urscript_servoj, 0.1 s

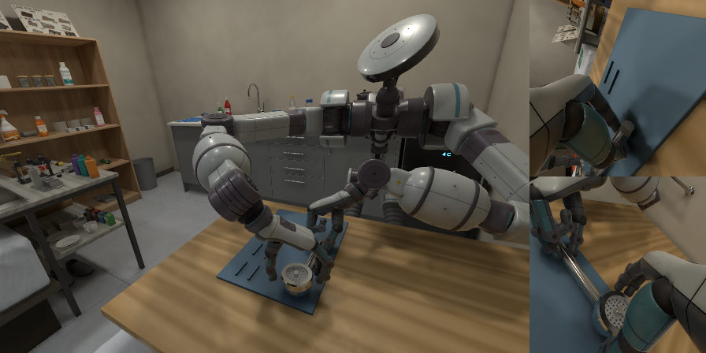R joints 129 50 -100 90 129 -70 -78, 737 -195 56, 2 2 -100, -31 95 1, 88, tips 21 3 153, 34 112 154, 9 112 154. L joints 97 26 -76 128 42 -65 -14, 577 -168 30, 58 -9 -81, 16 99 1, 6, tips 22 -39 153, 24 -75 155, 9 -56 79. Torso joints 292. Camera 1176 -66 485, -86 -37 -36, -37 93 -7
servoj([2.2553, 0.8733, -1.7514, 1.5773, 2.2503, -1.2168, -1.3542]) # right
rq_move(66) # right
set_thumb([0.021, 0.003, 0.153]) # right
set_index([0.034, 0.112, 0.154]) # right
set_middle([0.009, 0.112, 0.154]) # right
servoj([1.6956, 0.4584, -1.3208, 2.2309, 0.7287, -1.1322, -0.2427]) # left
rq_move(242) # left
set_thumb([0.022, -0.039, 0.153]) # left
set_index([0.024, -0.075, 0.155]) # left
set_middle([0.009, -0.056, 0.079]) # left
set_torso([0.292])

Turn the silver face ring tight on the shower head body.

servoj([2.2422, 0.7532, -1.7351, 1.4428, 2.2717, -1.5141, -1.7097]) # right
servoj([1.6979, 0.4588, -1.3194, 2.2313, 0.7319, -1.1323, -0.2438]) # left
rq_move(255) # left
set_thumb([0.023, -0.053, 0.149]) # left
set_index([0.026, -0.062, 0.151]) # left
set_middle([0.009, -0.056, 0.078]) # left
set_torso([0.291])
